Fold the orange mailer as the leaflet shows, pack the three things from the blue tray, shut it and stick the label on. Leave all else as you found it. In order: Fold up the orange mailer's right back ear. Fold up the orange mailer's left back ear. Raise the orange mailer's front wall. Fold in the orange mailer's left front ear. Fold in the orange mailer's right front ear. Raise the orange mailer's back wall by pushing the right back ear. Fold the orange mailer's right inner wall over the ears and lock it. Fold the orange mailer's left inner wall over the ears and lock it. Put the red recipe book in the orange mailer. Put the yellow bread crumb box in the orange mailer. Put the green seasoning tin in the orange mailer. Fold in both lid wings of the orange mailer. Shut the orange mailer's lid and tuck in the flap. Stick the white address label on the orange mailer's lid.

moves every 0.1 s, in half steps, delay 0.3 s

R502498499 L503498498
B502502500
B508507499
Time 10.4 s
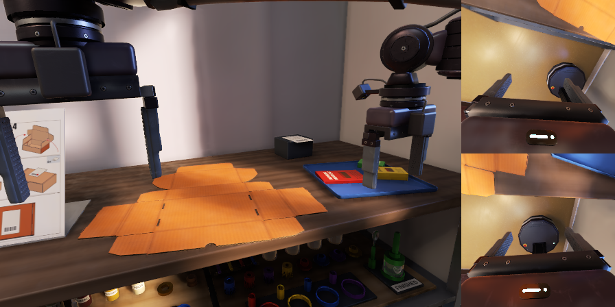C515 R569546357500600500592500540110e640492300 L463524310500600500592500540110e530491254

B516513497
L495502504 B525520495
R495502504 B532526494
B538531493
B543535492
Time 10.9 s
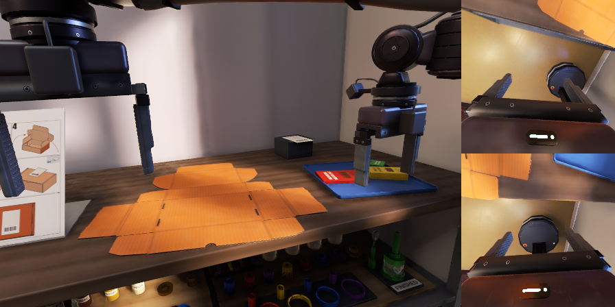C515 R565545359500600500592500539110e636492302 L459523313500600500592500539110e526491256

L502498496 B546538492
B548539492
B549540491
B550540491
B548539491
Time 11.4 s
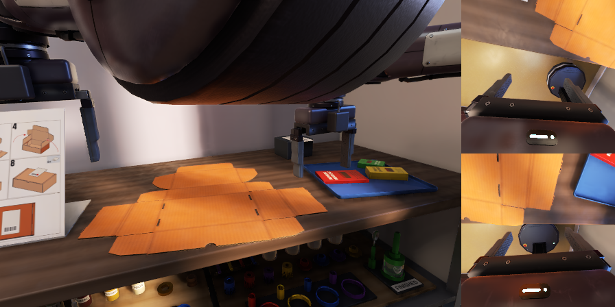C515 R541546375500600500593500536110e613492314 L433524332500600500593500536110e501491272

B545537492
B541534492
B536529493
B529524495
B522519496
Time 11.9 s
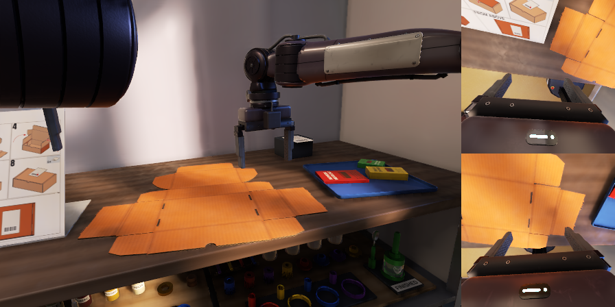C515 R515546394500600500594500533110e584492330 L405524354500600500594500533110e471491292

B515512497
B507506499
hold
hold
hold
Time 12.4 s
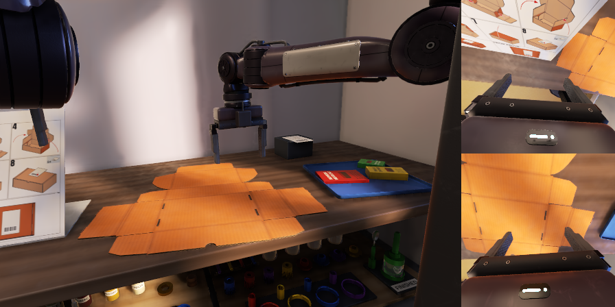C515 R502546403500600500595500532110e569492339 L392524365500600500595500532110e455491303

hold
hold
L500500500
R501496504503500500500
R499492511508500501500
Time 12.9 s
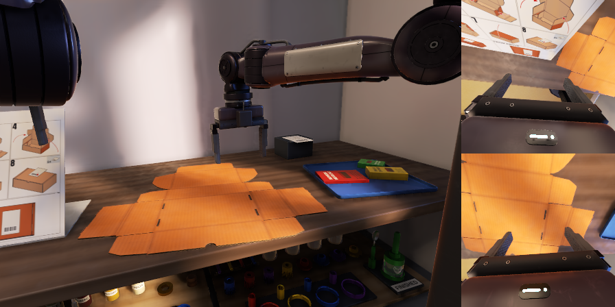C515 R502546402500600500595500532110e568492340 L392524365500600500595500532110e454491303

R492490526516500501500
R485486539522500503500
R475482547526498505500
R469480552529498508500e518490549
R468478553531498511500e525486559
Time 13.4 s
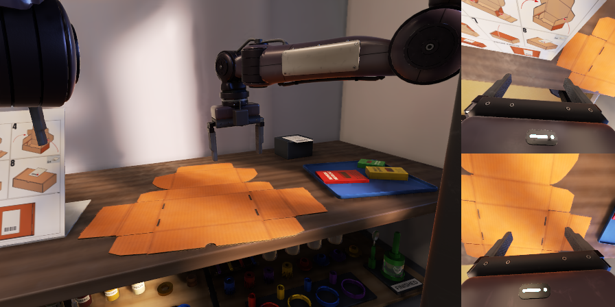C515 R500544407500600508595497532110e569492343 L392524364500600500595500532110e454491303

R468478547530496512500e526482560
R471482540525494516500e526476563
R478490530519492518500e530470565
R490500520512494516500e533466566
R507512512504496512500e533462563
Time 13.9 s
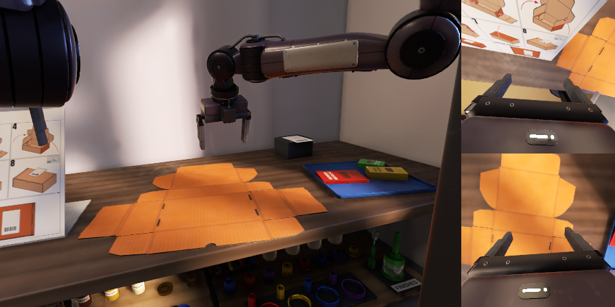C515 R491539421491593536594497533110e575488356 L392524365500600500595500532110e454491303

R528520506495498509500e534458560
R548528503489500506500e536454556
R568532500483506501500e534452550
R584530498479512496500e531454544
R592526497478514492500e529456538
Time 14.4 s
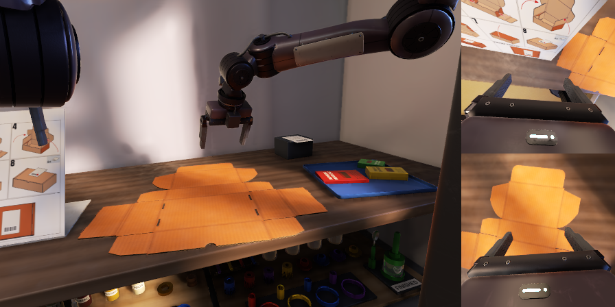C515 R492542426478589540593506537110e585478374 L392524365500600500595500532110e454491303

R596522497479518489500e524458532
R593514496481520489500e522462526
R583510496484518489500e517468519
R568506496487516490500e509476515
R548502496491512492500e503484510
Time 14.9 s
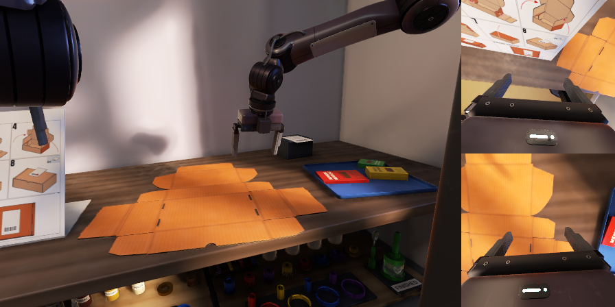C515 R516550426489596525597505523110e595466385 L392524365500600500595500532110e455491303

R528500496496506495500e499492506
R510498500499502498500
hold
R500498497
hold
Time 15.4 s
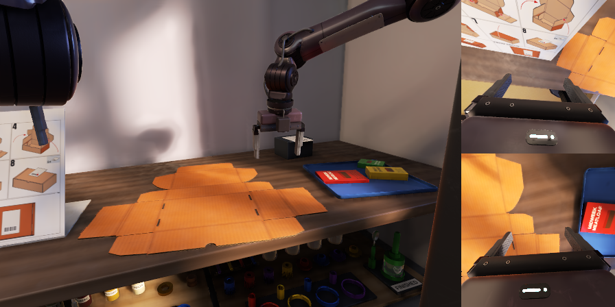C515 R530551425498598518599500512110e599460389 L392524365500600500595500532110e455491303

hold
hold
R502498496
hold
R503498498
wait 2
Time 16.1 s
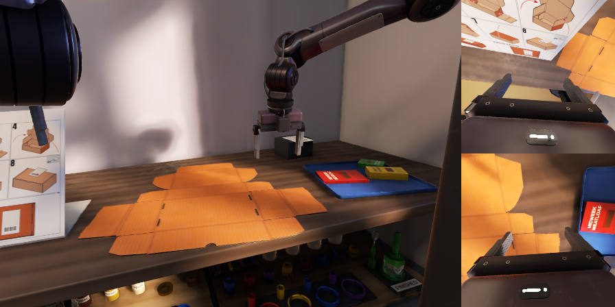C515 R530551425498598517599500512110e599460389 L392524365500600500595500532110e455491303

hold
L503498500
L503498508501502502500
L506498518502504503500
L513498533502506506500
L519496548505510509500
L523494563507512512500
L530494575508514514500
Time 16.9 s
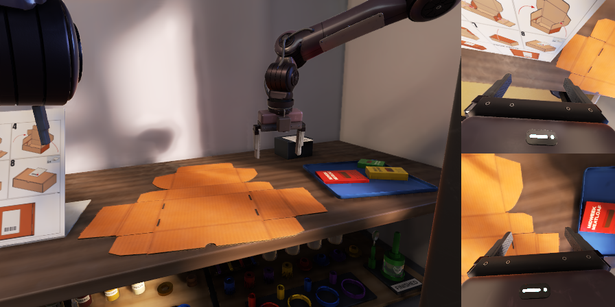C515 R530551425498598517599500512110e599460389 L392524367499600501595501530110e455491304

L540490588512516516500
L550486598515518516500
L557482610517518519500
L561476622520516523500
L572472632524514522500
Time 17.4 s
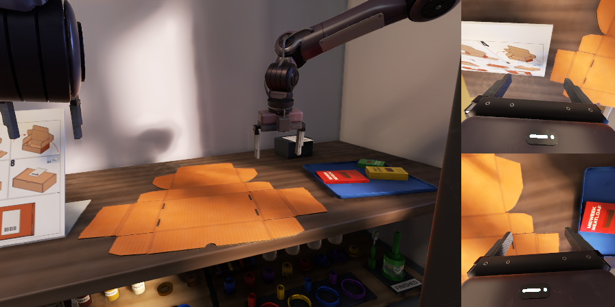C515 R530551425498598517599500512110e599460389 L400523386487599508598511519110e454490308

L586472634529516518500e485484539
L605474629534518514500e483484536
L615480613533518507500e481480537
L615488593530518500500e479476539
L615500573526518495500e478474537
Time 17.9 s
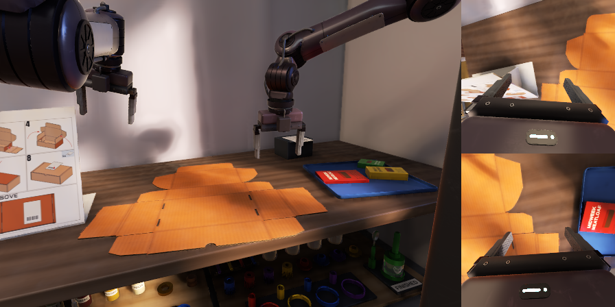C515 R530551425498598517599500512110e599460389 L418516421471591530596528508110e450486317

L613516552520516490500e477474536
L607532531512516483500e478472534
L597544511505516481500e477470533
L584554491497512480500e479468532
L569558475490508480500e479468532
